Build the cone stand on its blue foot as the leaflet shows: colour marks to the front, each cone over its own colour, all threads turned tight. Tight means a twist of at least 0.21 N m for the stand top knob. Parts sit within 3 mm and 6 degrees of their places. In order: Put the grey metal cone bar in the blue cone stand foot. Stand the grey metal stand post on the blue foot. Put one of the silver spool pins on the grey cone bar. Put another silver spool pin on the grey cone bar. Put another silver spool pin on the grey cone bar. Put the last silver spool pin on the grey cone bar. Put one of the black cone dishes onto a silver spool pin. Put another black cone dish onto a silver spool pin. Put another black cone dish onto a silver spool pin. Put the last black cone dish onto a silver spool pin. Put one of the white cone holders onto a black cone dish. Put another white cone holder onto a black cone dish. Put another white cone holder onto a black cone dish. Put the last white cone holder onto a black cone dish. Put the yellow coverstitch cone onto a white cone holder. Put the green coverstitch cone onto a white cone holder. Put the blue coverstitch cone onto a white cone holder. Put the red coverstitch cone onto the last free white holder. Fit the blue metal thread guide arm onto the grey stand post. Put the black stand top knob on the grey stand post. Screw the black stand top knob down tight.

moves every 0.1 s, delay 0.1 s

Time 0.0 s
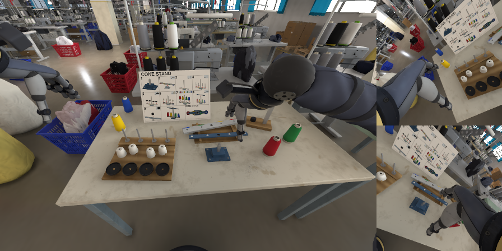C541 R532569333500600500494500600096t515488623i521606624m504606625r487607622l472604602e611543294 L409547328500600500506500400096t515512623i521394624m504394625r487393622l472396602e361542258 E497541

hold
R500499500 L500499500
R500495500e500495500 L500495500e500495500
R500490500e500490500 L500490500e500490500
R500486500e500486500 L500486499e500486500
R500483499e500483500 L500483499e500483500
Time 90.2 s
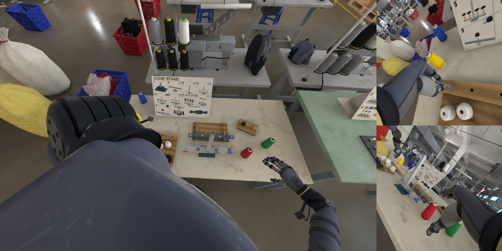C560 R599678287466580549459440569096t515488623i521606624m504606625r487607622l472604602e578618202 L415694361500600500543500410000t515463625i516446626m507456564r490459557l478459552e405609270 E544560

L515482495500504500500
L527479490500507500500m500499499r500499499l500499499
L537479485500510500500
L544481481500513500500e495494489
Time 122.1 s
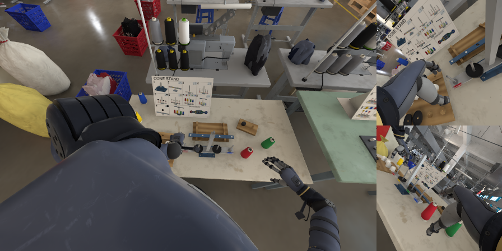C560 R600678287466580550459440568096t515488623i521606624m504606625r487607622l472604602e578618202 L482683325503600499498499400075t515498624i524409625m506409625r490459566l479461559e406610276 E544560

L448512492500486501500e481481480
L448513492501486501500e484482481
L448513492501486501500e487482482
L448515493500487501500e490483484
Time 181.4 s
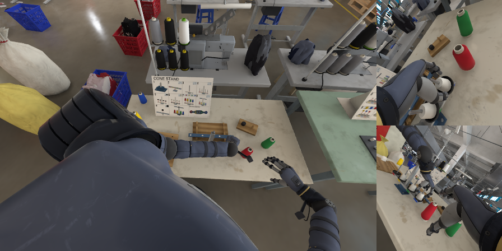C560 R599677287466580550459440569096t515488623i521606624m504606625r487607622l472604602e578618202 L563699326501600499444500417051t515487624i524420625m506421625r490459561l478460557e472624298 E544560

L500494500r500500502
L500484500l501500501e494499506
L500473500r500501501
L500464500r500501501
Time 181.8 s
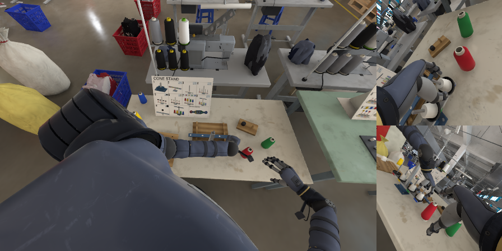C560 R599678287466580549459440569096t515488623i521606624m504606625r487607622l472604602e578618202 L563696326501600499444500417051t515486624i524420625m506421625r490459565l478461560e471624299 E544560

L496459504500498500500
L490458513500495500500
L483462522500493500500r500500501
L475467528500492500500e481496515
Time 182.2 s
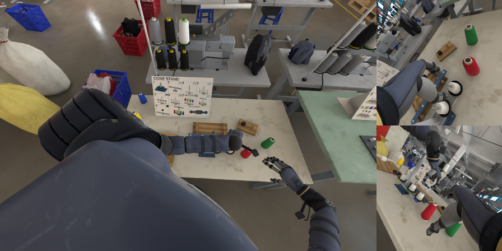C560 R599678287466580550459440568096t515488623i521606624m504606625r487607622l472604602e578618202 L561679329502600499447500415051t515486624i524420625m506421625r490460565l479461560e466624302 E544560

L467472529499491500500e476496515
L461478529499490501500e473496511
L457483526500489501500e471496507
L454486523501488500500e468496504
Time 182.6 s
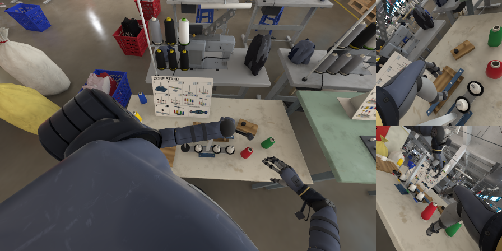C560 R599678287466580549459440569096t515488623i521606624m504606625r487607622l472604602e578618202 L547666341502600499459500409051t515486624i524420625m506421625r490460566l479461560e456623307 E544560

L452490519500487500500e466496500
L450494515500486501500e466495497
L448497512500485501500e466494494
L447500510500484501500e465493491
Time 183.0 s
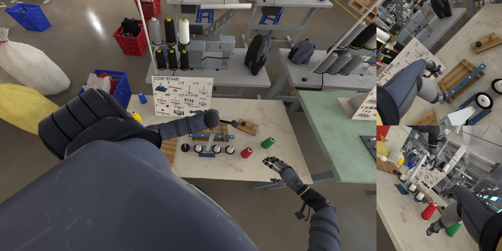C560 R599677287466580550459440568096t515488623i521606624m504606625r487607622l472604602e578618202 L526661350502600500478500403051t515486624i524420625m506421625r490460566l479461560e441621308 E544560

L447502507500484501500
L447504504500484501500
L448506501500483500500
L448508499500482500500
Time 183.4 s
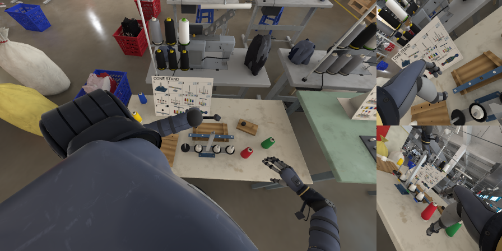C560 R599678287466580550459440568096t515488623i521606624m504606625r487607622l472604602e578618202 L503662353501600500502500400051t515486624i524420625m506421625r490460566l479461560e425617302 E544560

L447510497500482501500e472490481
L448511496500482501500e475489481
L449513495500482501500e479490478
L450515494500481501500e482491476
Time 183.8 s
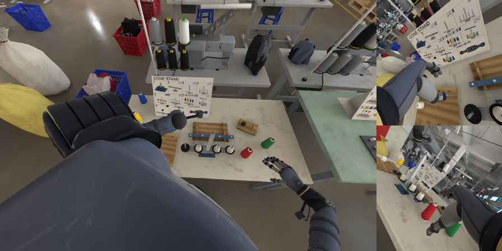C560 R599678287466580550459440568096t515488623i521606624m504606625r487607622l472604602e578618202 L480666352502600500529500404051t515486624i524420625m506421625r490460566l479461560e412613293 E544560

L451516493500481501500e485492476
L452517492500482501500e487493476
L452518491500482501500e489493477
L451519491500481501500e491494478
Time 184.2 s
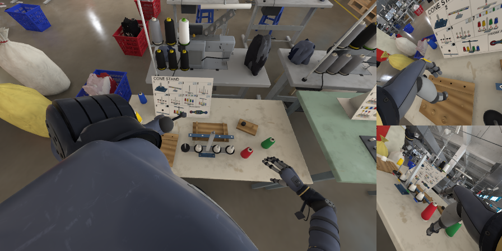C560 R599678287466580550459440568096t515488623i521606624m504606625r487607622l472604602e578618202 L458673349501600500555500416051t515486624i524420625m506421625r490460566l479461560e405609283 E544560

L452521491500482500500e494495479
L453523490500483500500e496496481
L454524491500483501500e499497484
L455526491500484501500e501499487
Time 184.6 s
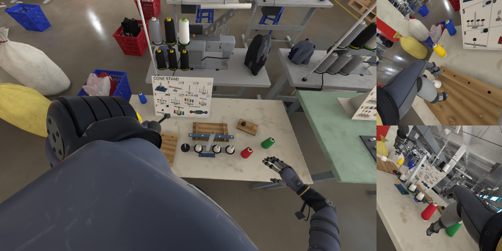C560 R599677287466580549459440569096t515488623i521606624m504606625r487607622l472604602e578618202 L436682345501600500575500434051t515486624i524420625m506421625r490460566l479461560e402606273 E544560

L458527492500486501500e502500491
L462526494500488500500e503502495
L470522496500490500500e504504498
L480517497500493500500e504505501
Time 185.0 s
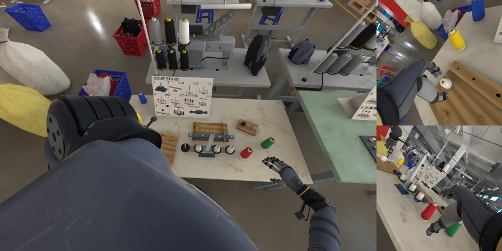C560 R599678287466580550459440568096t515488623i521606624m504606625r487607622l472604602e578618202 L418694342500600500588500452051t515486624i524420625m506421625r490460566l479461560e403606269 E544560

L489512499500496501500
L496508500
L499505500
L500502500500500500500
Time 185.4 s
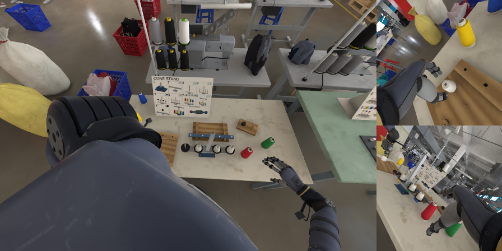C560 R599677287466580549459440569096t515488623i521606624m504606625r487607622l472604602e578618202 L412700341500600500591500459051t515486624i524420625m506421625r490460566l479461560e404608270 E544560

hold
hold
L501508501
L501516502
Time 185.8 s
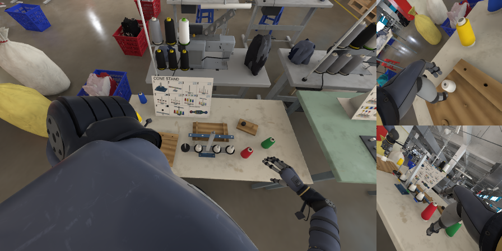C560 R599677287466580549459440569096t515488623i521606624m504606625r487607622l472604602e578618202 L412701341500600500591500459051t515486624i524420625m506421625r490460566l479461560e404608270 E544560

L501517501
L501514500
L500510499
L500506500
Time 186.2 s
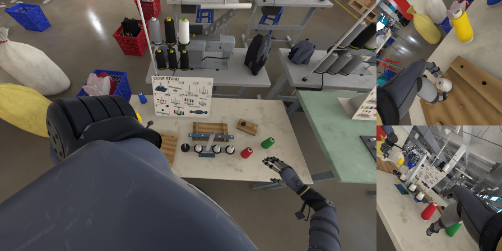C560 R599677287466580549459440569096t515488623i521606624m504606625r487607622l472604602e578618202 L412708342500600500591500459051t515486624i524420625m506421625r490460566l479461560e408611271 E544560

hold
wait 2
Lt500495500i500505500m500505500
hold
Lt500495500i500505500m500505500
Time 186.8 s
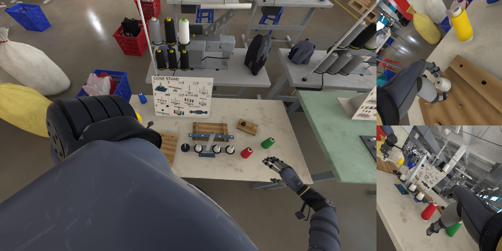C560 R599677287466580549459440569096t515488623i521606624m504606625r487607622l472604602e578618202 L412708342500600500591500459049t515485624i524421625m506421625r490460566l479461560e409612272 E544560

Lt500496500i500505500m500505500
Lt500496500i500504500m500505500
Lt500496500i500504500m500505500
Lt500496500i500504500m500505500
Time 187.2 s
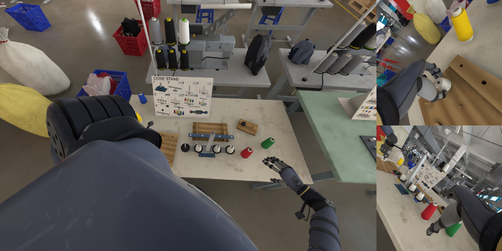C560 R599677287466580549459440569096t515488623i521606624m504606625r487607622l472604602e578618202 L412708342500600500591500459036t515479625i524428625m506428625r490460566l479461560e409612272 E544560

Lt500495500i500504500m500505500
Lt500500499i500504500m501500500
Li500504500m500499500
Lt500497499i500501500m500502499
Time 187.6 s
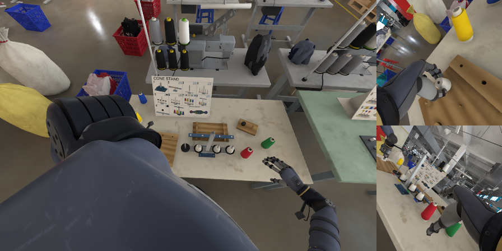C560 R599677287466580550459440569096t515488623i521606624m504606625r487607622l472604602e578618202 L412708342500600500591500459030t515477625i524432625m506432626r490460566l479461560e409612272 E544560

Lt501491499i500501500m500504499r500500499l500500499
Lt501490499r500500497l500500497
Lt501492499
L500496500i499503499m500504499r500500497
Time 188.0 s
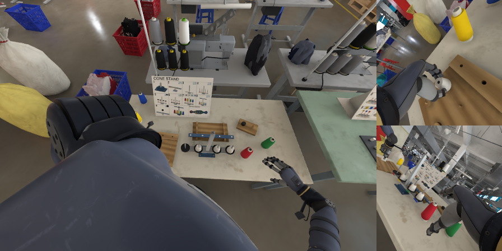C560 R599677287466580549459440569096t515488623i521606624m504606625r487607622l472604602e578618202 L412708342500600500591500459029t515476624i524432626m507432625r490460565l479461559e409612272 E544560

L501488499t500492499i499504499m499505499r500500497l501499498
L507480498500503500500l501499498e489491495
L518476495500506500500r500500497l501499498e489490494
L529476493500509500500t500491498m500505498r500500497l500500498
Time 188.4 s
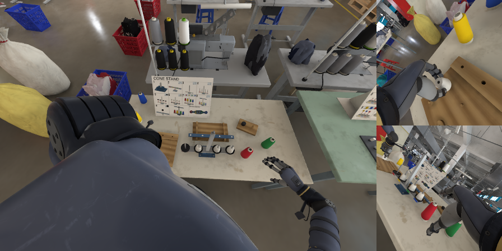C560 R599677287466580549459440569096t515488623i521606624m504606625r487607622l472604602e578618202 L413703341500600500590500457029t515476625i524432625m506432626r490460561l479460556e406610270 E544560

L538476492500513500500t501490498i500504499m500506498l500500498
L543476491500515500500t501489498i500505499r500499497l500500498
L544476491500516500500t501488497l500499498e496497498
L545478492500516499500e497498503
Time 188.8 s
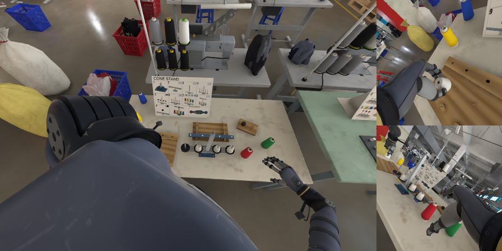C560 R599678287466580550459440568096t515488623i521606624m504606625r487607622l472604602e578618202 L431691337500600500580501439028t515475625i524432625m506432625r490459558l479460553e404607267 E544560

L545479493499517499500r499499499l500499499
L545479494499517500500
L546480494500517500500
L547482494500517499500r500499499l500499499
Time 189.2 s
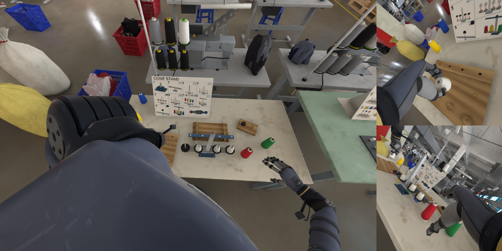C560 R600677287466580549459440569096t515488623i521606624m504606625r487607622l472604602e578618202 L449683334500600500564500423028t515475624i524432625m506432626r490458557l478459552e404608269 E544560

L548483494500516499500e510509513
L548485494500515500500e515512515
L549488495500514500500e520515513
L546493496500512500500e523516511
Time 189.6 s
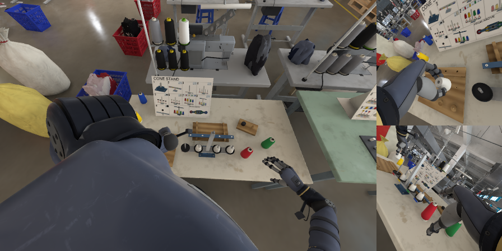C560 R599678287466580550459440569096t515488623i521606624m504606625r487607622l472604602e578618202 L470676332500600500543500410028t515475624i524432625m506432626r490458556l478458551e409612274 E544560

L541498496500510499500e523515509
L531503497500507499500e519512506
L519507498499504500500e514507503
L510508499500502500500e508503502
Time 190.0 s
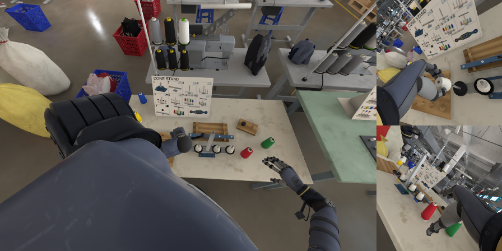C560 R599677287466580549459440569096t515488623i521606624m504606625r487607622l472604602e578618202 L487674330500600500529500404028t515475624i524432625m506432626r490458556l478458551e418618277 E544560

L504507500
L500505500t500491498r500499500
Lt499493499i499504499m500505498
hold
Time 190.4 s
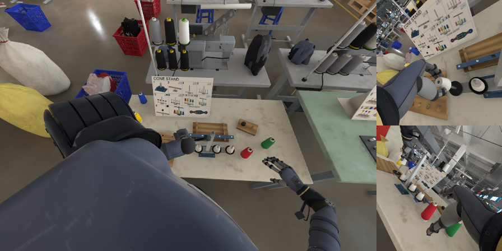C560 R599678287466580549459440569096t515488623i521606624m504606625r487607622l472604602e578618202 L490677330500600500527500404028t515475624i524432625m506432626r490457556l478458551e421620278 E544560

Ll500501500
Lt501491498i499503499
hold
hold
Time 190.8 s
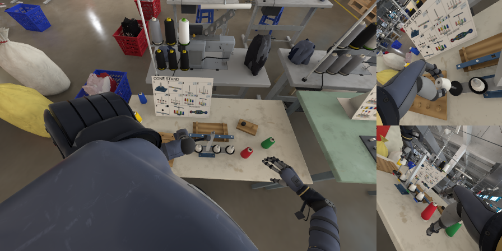C560 R599678287466580550459440568096t515488623i521606624m504606625r487607622l472604602e578618202 L490677330500600500527500404029t514476625i524433625m506433625r490457556l478458551e421619278 E544560

L500504500499500499500
L501507500
L501508501
L501508501
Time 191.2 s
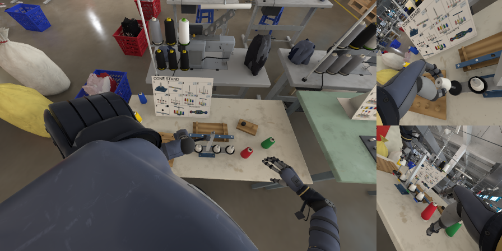C560 R599678287466580550459440569096t515488623i521606624m504606625r487607622l472604602e578618202 L490679330501600499527499404028t515476625i523432625m506432625r490457556l478459551e421620278 E544560

L500511500
L500515500
L500520500
L500524500
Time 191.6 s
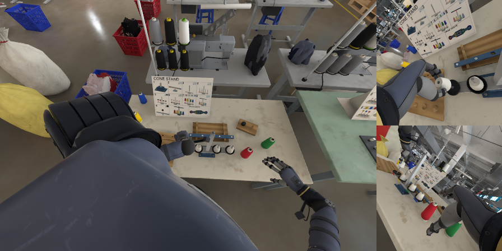C560 R599678287466580549459440569096t515488623i521606624m504606625r487607622l472604602e578618202 L490684330501600499527499404028t515476625i523432625m506432625r490457556l478459551e422620277 E544560

L500525500
L500522499
L500517500t500491498i500504499e503502503
L500512501t500490498m501505498
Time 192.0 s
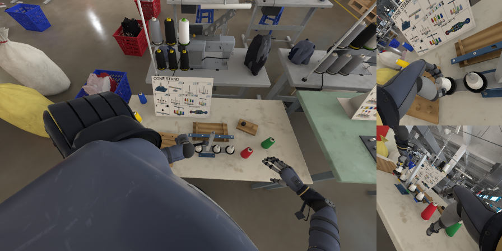C560 R599678287466580549459440569096t515488623i521606624m504606625r487607622l472604602e578618202 L490695330501600499527499404029t515476625i523432625m506432625r490457556l478459551e425621277 E544560

L500508501
L500505500i499504499
hold
L500501500
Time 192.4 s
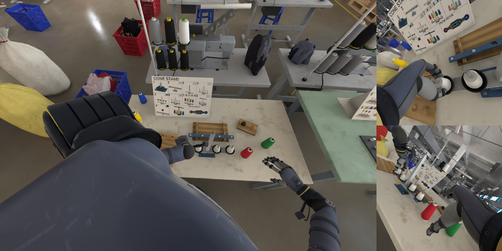C560 R599678287466580549459440569096t515488623i521606624m504606625r487607622l472604602e578618202 L490699330501600499527499404028t514476624i524433625m507432625r490457556l478459551e426622278 E544560

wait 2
Lt501492499i500503500m500504499
L499500500t500497500i500501500m500501500
Lt500501500i500499500m500499500
Lt500502500i500498500m500498500
Lt500503500i500496500m500497500
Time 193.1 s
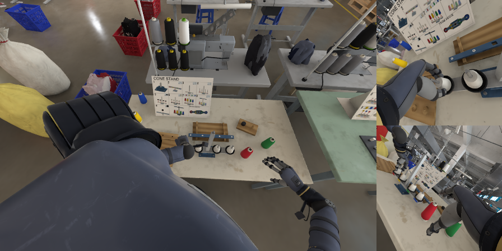C560 R599678287466580550459440569096t515488623i521606624m504606625r487607622l472604602e578618202 L490699330501600500527499404031t514477625i524432625m507431625r490457556l478459551e426622278 E544560

Lt500504500i500495500m500495500
Lt500511500i500488500m500488500r500502503l501501504
Lt501512500i500487500m500487500r500501503l501501503
Lr500502506l501502506
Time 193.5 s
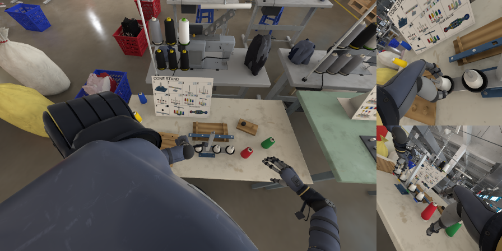C560 R599678287466580550459440569096t515488623i521606624m504606625r487607622l472604602e578618202 L490699330501600499527499404052t514486625i524420625m507420625r490458558l478460553e426622278 E544560

Lr500501504l500501503
Lm499499500l500500503
Lr500500502l500500502
Lr500500502l501501502
Lr500500502l501501502
L500497500r500500502
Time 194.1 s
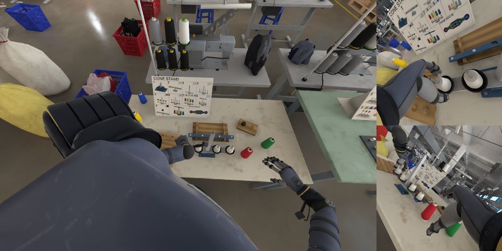C560 R599678287466580549459440569096t515488623i521606624m504606625r487607622l472604602e578618202 L490699330501600500527499404061t515491625i524416625m506416625r490459563l478461558e426622278 E544560

L500489500
L500479500
L500472500r500501501
L499469501
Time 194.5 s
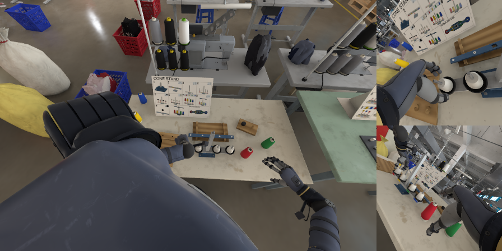C560 R599678287466580549459440569096t515488623i521606624m504606625r487607622l472604602e578618202 L490694330501600500527499404061t515491625i524416625m506416625r490459565l479461559e425621277 E544560

L493473503e489495504
L486478508500498500500e485493506
L474482516500496500500e480489507
L463484521500496500500e474484508
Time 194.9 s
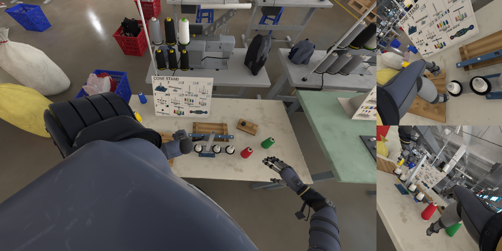C560 R599677287466580550459440568096t515488623i521606624m504606625r487607622l472604602e578618202 L487682332501600500529500404061t515491625i524416625m506416625r490460566l479461559e419619278 E544560

L457487525500495500500e472481508
L455490527500494500500e473480508
L455492527500493500500e476481508
L454494528500492501500e478481507
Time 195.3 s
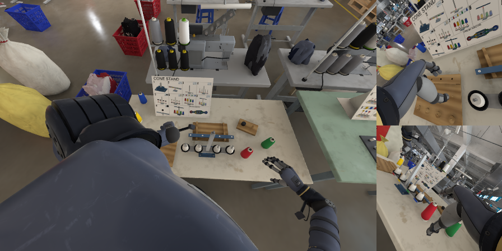C560 R600678287466580550459440568096t515488623i521606624m504606625r487607622l472604602e578618202 L470676342501600500536499407061t515491625i524416625m506416625r490460566l479461559e408611282 E544560

L454496528500492501500e481482506
L454497528500492500500e484483506
L454499529500492500500e486485506
L454500529501492501500e489488507
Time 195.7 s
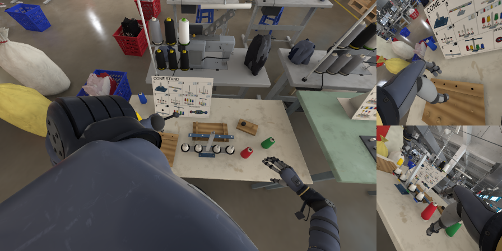C560 R599678287466580549459440569096t515488623i521606624m504606625r487607622l472604602e578618202 L449674355501600499547499412061t515491625i524416625m506416625r490460566l479461559e399603285 E544560

L455501529501491501500e492490508
L455502529500491501500e494491510
L455503529500492501500e496492511
L455504530500492500500e498494513
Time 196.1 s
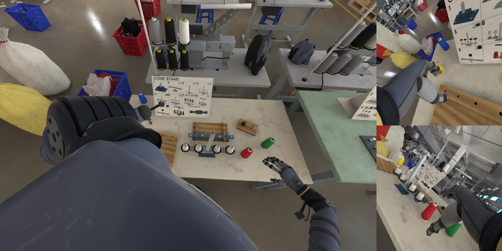C560 R599678287466580549459440569096t515488623i521606624m504606625r487607622l472604602e578618202 L429675368501600500558499419061t515491625i524416625m506416625r490460566l479461559e395598289 E544560

L456506530500492500500e500496515
L458508530501493501500e503498518
L462510528501494501500
L467511524500495500500
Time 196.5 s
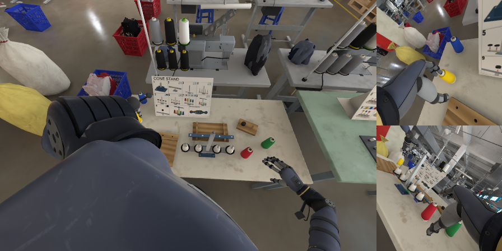C560 R599678287466580550459440569096t515488623i521606624m504606625r487607622l472604602e578618202 L410678381501600500567499426061t515491625i524416625m506416625r490460566l479461559e395596295 E544560

L477512517500496500500
L486512510501497501500
L494510504
L499507501
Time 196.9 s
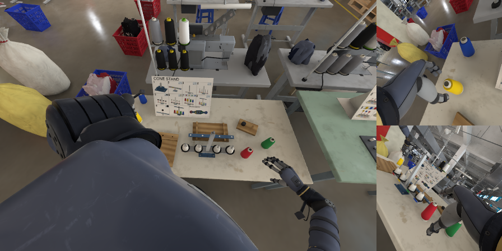C560 R599678287466580549459440569096t515488623i521606624m504606625r487607622l472604602e578618202 L399683389501600500572499430061t515491625i524416625m506416625r490460566l479461559e399598302 E544560

L501504500
hold
hold
hold
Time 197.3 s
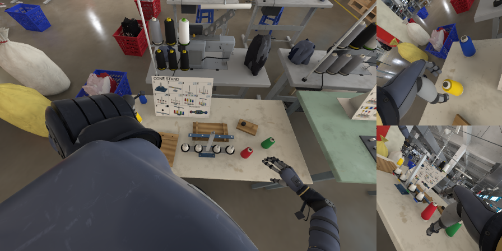C560 R599678287466580549459440569096t515488623i521606624m504606625r487607622l472604602e578618202 L399685390500600500572500430061t515491625i524416625m506416625r490460566l479461559e400599302 E544560

L501507500
L503515500
L503519501
L501519501
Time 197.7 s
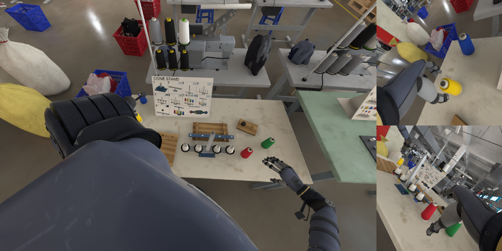C560 R599678287466580550459440568096t515488623i521606624m504606625r487607622l472604602e578618202 L399689390500600500572500430061t515491625i524416625m506416625r490460566l479461559e402601303 E544560

L500515500
L500511499
L500507499
L500505500
